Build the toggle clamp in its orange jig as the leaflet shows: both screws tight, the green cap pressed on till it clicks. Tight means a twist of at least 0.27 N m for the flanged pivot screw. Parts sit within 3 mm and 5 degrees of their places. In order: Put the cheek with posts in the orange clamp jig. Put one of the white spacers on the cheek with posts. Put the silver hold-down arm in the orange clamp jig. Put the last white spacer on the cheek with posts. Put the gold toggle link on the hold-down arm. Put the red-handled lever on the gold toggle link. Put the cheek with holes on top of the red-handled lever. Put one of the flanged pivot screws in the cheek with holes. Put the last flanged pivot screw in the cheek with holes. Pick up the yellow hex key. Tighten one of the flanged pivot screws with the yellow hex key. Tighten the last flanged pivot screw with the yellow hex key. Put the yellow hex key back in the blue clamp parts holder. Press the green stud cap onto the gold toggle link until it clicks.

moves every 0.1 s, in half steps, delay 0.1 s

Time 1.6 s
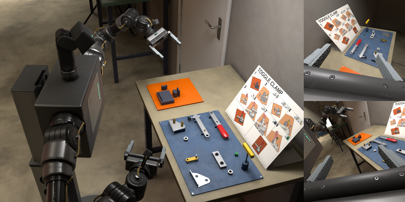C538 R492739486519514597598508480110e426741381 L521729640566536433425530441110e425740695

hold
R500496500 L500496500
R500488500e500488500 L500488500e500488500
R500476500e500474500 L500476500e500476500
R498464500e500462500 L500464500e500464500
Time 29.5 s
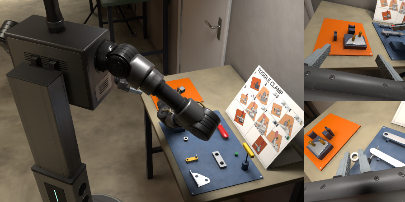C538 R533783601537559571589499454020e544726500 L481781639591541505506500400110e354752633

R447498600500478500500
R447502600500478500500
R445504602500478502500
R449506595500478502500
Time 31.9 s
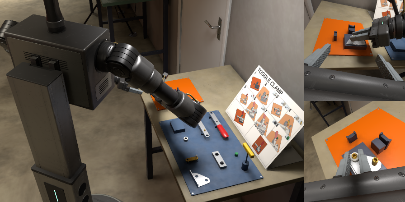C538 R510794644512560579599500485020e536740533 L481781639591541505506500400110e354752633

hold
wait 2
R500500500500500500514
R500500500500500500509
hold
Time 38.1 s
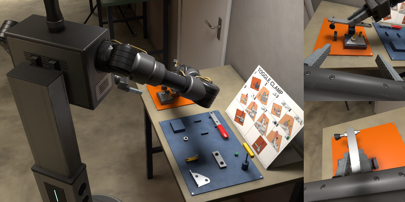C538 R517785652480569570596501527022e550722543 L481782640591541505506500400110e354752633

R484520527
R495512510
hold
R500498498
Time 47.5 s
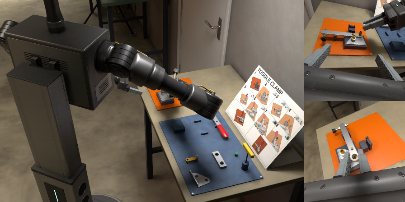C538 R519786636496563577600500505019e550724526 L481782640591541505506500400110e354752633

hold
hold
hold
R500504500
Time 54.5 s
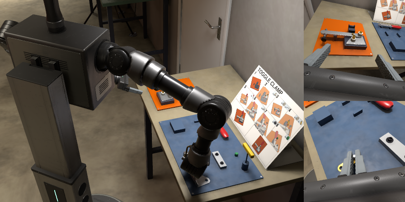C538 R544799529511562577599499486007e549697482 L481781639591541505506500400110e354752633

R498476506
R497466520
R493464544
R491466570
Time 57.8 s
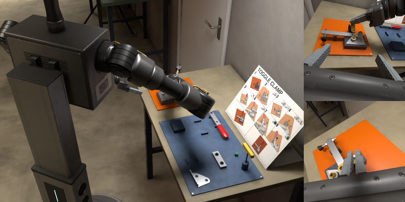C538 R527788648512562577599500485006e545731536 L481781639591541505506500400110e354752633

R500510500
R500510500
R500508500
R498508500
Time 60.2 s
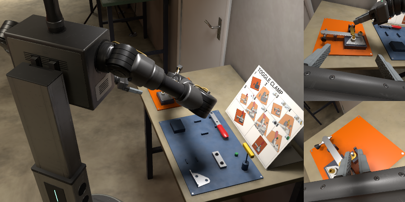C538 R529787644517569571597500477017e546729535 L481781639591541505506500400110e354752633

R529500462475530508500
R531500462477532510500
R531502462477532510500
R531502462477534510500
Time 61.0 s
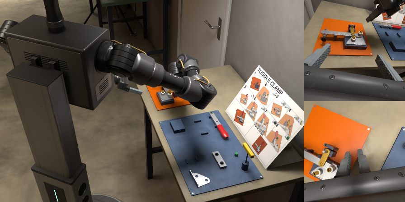C538 R541787628529589536578501437018e548724546 L481782639591541505506500400110e354752633

R525504466485536513500e518456527
R525504464487536513500e519456521
R525502466489536513500e517458515
R524504468491538513500e517460511
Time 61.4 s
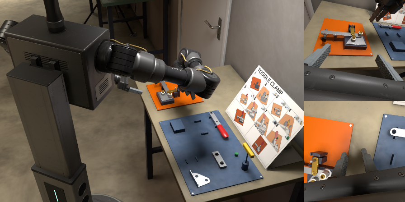C538 R546787621528594520559500419034e552715552 L481781640591541505506500400110e354752633

R522502468493538514500e516460507
R522502468495538514500e516462501
R522502470495536514500e514464499
R522502471495536512500e514466499
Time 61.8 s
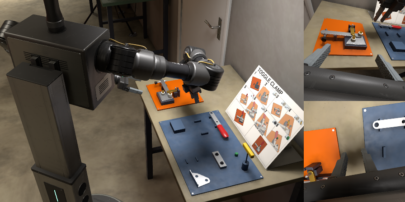C538 R552788614522597508534500406034e555707553 L481781639591541505506500400110e354752633

R520502471497538510500e512468499
R520504473499538510500e513468493
R520502473499538510500e513466491
R520502473499538510500e511474489
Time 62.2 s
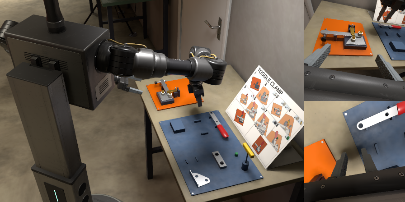C538 R556789608516599501507500400034e558700552 L481781639591541505506500400110e354752633

R520502473501538508500e509484483
R520504475501538508500e506496478
R520504477501538508500
R520504475502538506500
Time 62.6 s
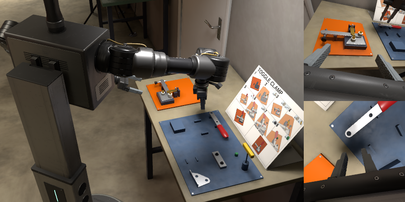C538 R560789603509600498479500402034e560696549 L481781639591541505506500400110e354752633

R520504475502538504500
R520504477502540504500
R520504477504540504500
R518504479504538504500
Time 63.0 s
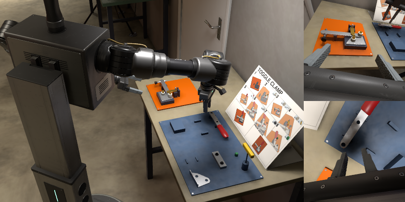C538 R565790598504600497452500412034e560697545 L481781639591541505506500400110e354752633

R518504477502538502500
R520504479502540502500
R519506481502538502500
R518506479502538502500
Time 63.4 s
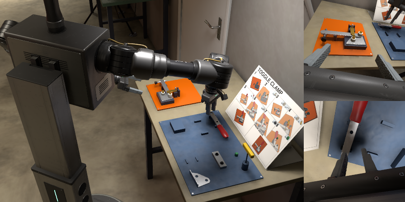C538 R569791593502600499429500429034e561697540 L481781639591541505506500400110e354752633

R518506479502540500500
R518508479502540500500
R517510481502536500500
R515508485502534500500
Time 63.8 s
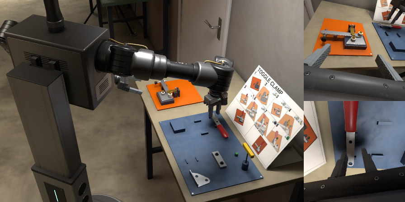C538 R573793589501600499412500452034e561698536 L481781639591541505506500400110e354752633

R511508489500528500500
R507508492500520500500
R502508496500512500500
hold
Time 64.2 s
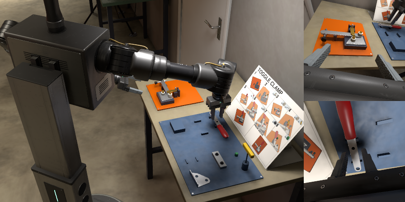C538 R575795586500600500404500472034e561699534 L481781639591541505506500400110e354752633

hold
hold
hold
R502516502
R502532502
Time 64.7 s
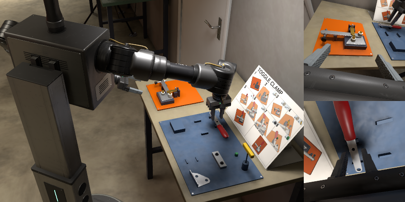C538 R575796586500600500404500474034e561699534 L481781639591541505506500400110e354752633

R502538502
R502532500
R500518500
R500506498500500500500
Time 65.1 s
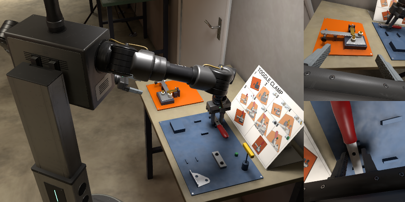C538 R576803587500600500404500474034e560703536 L481782639591541505506500400110e354752633

hold
hold
R498498500500500500476
hold
R500500500
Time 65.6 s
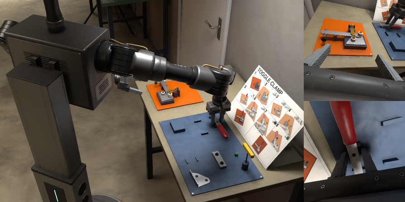C538 R576803586500600500404500474034e560703536 L481781639591541505506500400110e354752633

R500500500
R500498500
R500486500500498500500
R498474504500496500500
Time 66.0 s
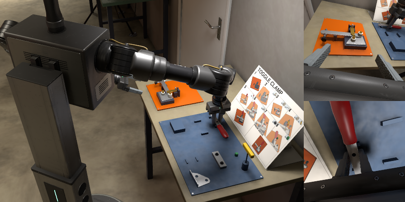C538 R576803586500600500404500474022e560703536 L481781639591541505506500400110e354752633

R491470511500490500500
R480472523500480500500
R469476536500472500500e502488524
R463478545500466500500e500492532
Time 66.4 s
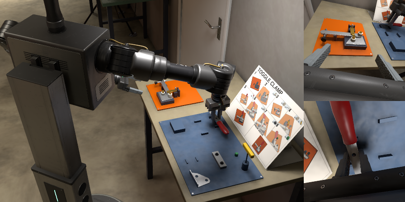C538 R574798589500600500406500466022e560701537 L481781639591541505506500400110e354752633

R458480551500462500500e497494540
R454480553500460500500
R454482553500460500500
R456484553500460500500
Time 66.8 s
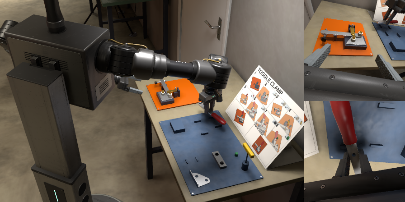C538 R565794599500600500418500442022e560699544 L481782640591541505506500400110e354752633

R456486553498462500500
R456486555500462500500
R454486555500460500500e488484555
R454486553500460500500e486480557
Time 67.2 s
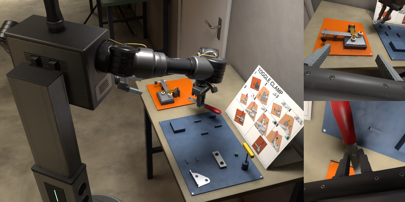C538 R556791610500600500439500421022e557700554 L481782639591541505506500400110e354752633

R454486555500460500500e482486557
R454490553500462500500
R454490555500462500500
R456490555500460500500
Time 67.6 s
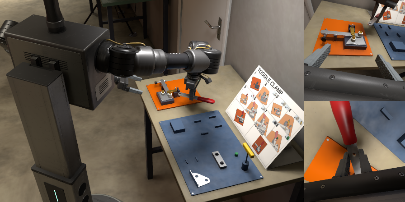C538 R546789622499600500464500407022e554697566 L481782639591541505506500400110e354752633

R456490555500460498500
R454492555500460498500
R454494553500462500500
R454494555500462500500
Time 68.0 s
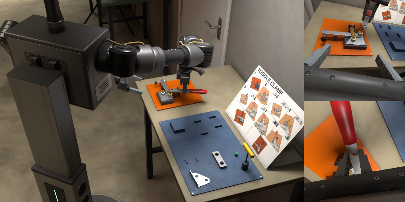C538 R537787633500600500493500400022e547696578 L481782639591541505506500400110e354752633

R458498551502464500500
R463502543502468498500
R474506532500476498500
R482506521500482500500
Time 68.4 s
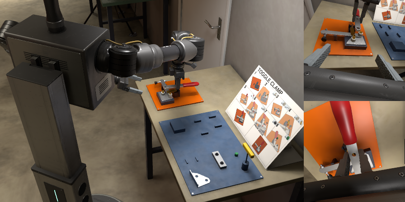C538 R528787644500600500519500402022e539696589 L481782640591541505506500400110e354752633

R491504509
hold
R502500498
hold
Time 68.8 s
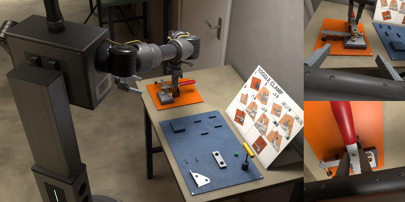C538 R526788647500600500527500404022e536696592 L481782640591541505506500400110e354752633

hold
hold
R498504498
R498508498
R498510498
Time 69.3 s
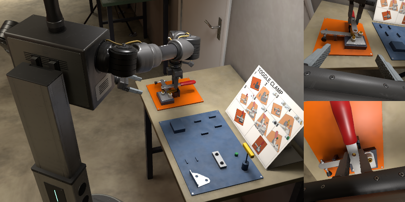C538 R526789647500600500526500404022e537696592 L481782640591541505506500400110e354752633

R500510500
R500510500
R498510500
R498512500
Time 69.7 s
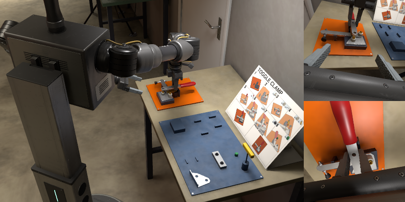C538 R526791646500600500526500404022e536698592 L481782639591541505506500400110e354752633

R498514498
R500514498
R500514500
R500508502
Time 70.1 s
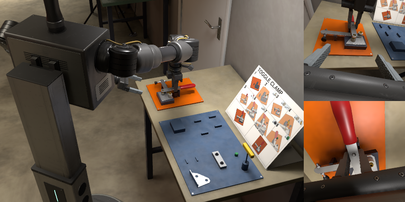C538 R526794646499600500526500404022e535699592 L481782639591541505506500400110e354752633

hold
hold
R498500500500498500515
R498500500500498500508
hold
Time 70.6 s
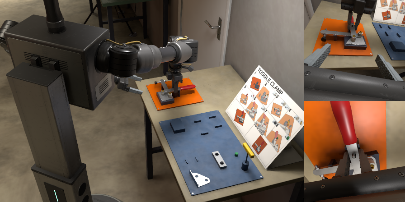C538 R526795646500600500527500404022e534700592 L481781639591541505506500400110e354752633

R500500502 L498500500
R500500500
hold
R502496498
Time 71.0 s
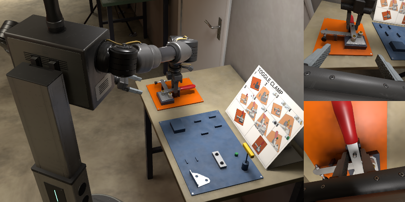C538 R526795647500600500527500404030e534700593 L481782639591541505506500400110e354752633

R502482498
R500468496500498500500
R499464480500492500500
R501468458500486500500
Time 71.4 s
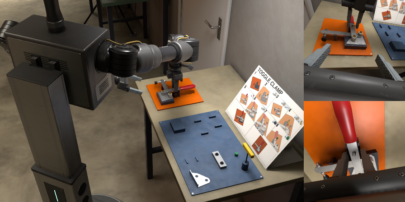C538 R526792646500600500528500404030e536698592 L481782639591541505506500400110e354752633

R507474428500478500500
R511480405500470500500e561480426
R510486390498466500500e560478418
R508490386498464500500e556470418
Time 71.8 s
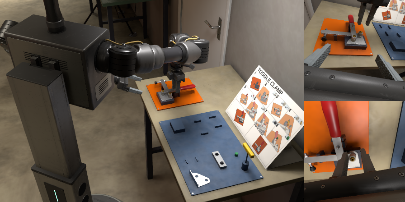C538 R527786633500600500542500409030e547694580 L481782640591541505506500400110e354752633

R508492384498464502500e550472415
R508494384500464502485e545478409
R508498382500464502500
R508500382498464500500
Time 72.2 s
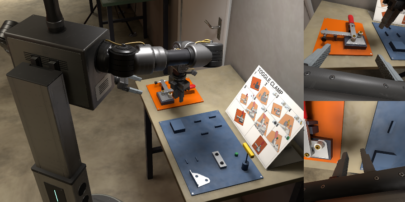C538 R529784609500600500564500423030e557689562 L481782640591541505506500400110e354752633

R510500382498464500500
R510502384498464500500
R508502386500466502500
R508502384500466502500
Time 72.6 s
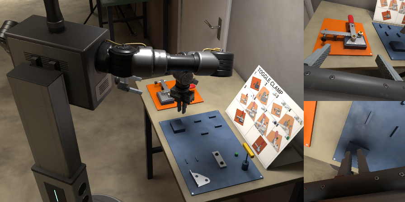C538 R531784584501600500582500442015e563687541 L481782639591541505506500400110e354752633

R510504384500466500500
R508506384498464500500
R508506382498464500500
R510506384500464500500
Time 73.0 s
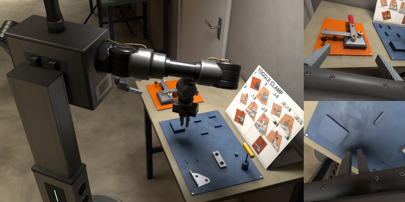C538 R533785560500600500594500465015e564685517 L481782639591541505506500400110e354752633

R510508384500466500500
R508510384500466500500
R508510386500464500500
R510512384500464500500e459454407
